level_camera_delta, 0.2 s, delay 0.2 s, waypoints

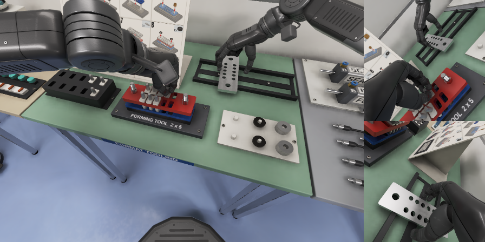R 171 353 467, 0 100 0, -96 0 28, 72, tips 15 3 124, 24 90 125, 6 90 125, -10 40 66, -22 39 60. L -37 304 315, 4 99 9, -55 10 -83, 1, tips 15 -38 124, 24 -52 125, 6 -56 125, -10 -41 61, -22 -40 55. Camera 395, 0 82 58, 100 0 0

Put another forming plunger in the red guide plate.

R501500499500500500501t500500500i500500500m500500500r500500500l500500500 L501502500500500500499t500497499i500501500m500502499r500501500l500500500
